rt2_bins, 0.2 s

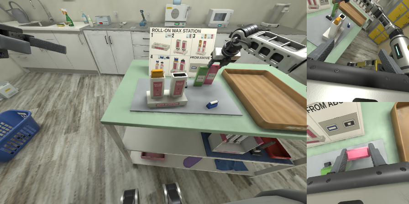R 632 -424 124, 52 -11 -85, -21 -98 0, 51. L 396 204 323, -2 -94 -33, -93 -10 34, 110. Camera 120 -10 403, 69 -8 -72, -12 -99 0

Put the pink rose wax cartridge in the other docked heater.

0 128 128 150 127 128 130 160 128 128 128 128 128 128 0
